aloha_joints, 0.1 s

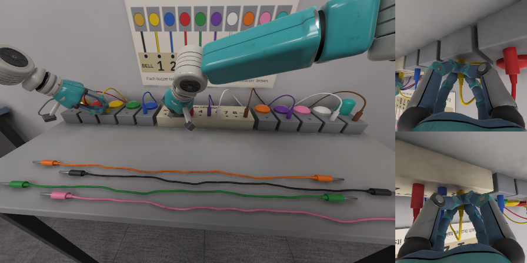R joints 76 10 -85 63 38 -45 22, 598 79 64, 62 32 -71, 16 84 51, 4, tips 0 -3 120, 6 0 121, 0 14 121, -15 0 121. L joints 69 63 -94 74 130 -19 -88, 617 334 64, 53 -43 -73, 5 88 -47, 5, tips 0 4 120, 6 0 120, 0 -15 121, -14 0 121. Torso joints 429. Base. Head 0 35. Camera 163 0 279, 82 0 -57, 0 -100 0
[1.209, 1.092, -1.649, 1.287, 2.268, -0.340, -1.541, 0.04, 0.000, 0.004, 0.120, 0.006, 0.000, 0.120, 0.000, -0.015, 0.121, -0.014, 0.000, 0.121, 1.331, 0.175, -1.481, 1.099, 0.664, -0.793, 0.383, 0.03, 0.000, -0.003, 0.120, 0.006, 0.000, 0.121, 0.000, 0.014, 0.121, -0.015, 0.000, 0.121, 0.429, 0.000, 0.000, 0.000, 0.001, 0.610]

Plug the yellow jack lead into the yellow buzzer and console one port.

[1.186, 1.072, -1.634, 1.260, 2.264, -0.351, -1.552, 0.00, 0.000, -0.017, 0.104, -0.024, 0.000, 0.093, 0.001, 0.017, 0.096, 0.015, -0.002, 0.099, 1.318, 0.158, -1.490, 1.063, 0.675, -0.775, 0.370, 0.00, 0.000, 0.016, 0.104, -0.025, 0.000, 0.092, 0.000, -0.017, 0.097, 0.017, 0.000, 0.096, 0.429, 0.000, 0.000, 0.000, 0.001, 0.610]
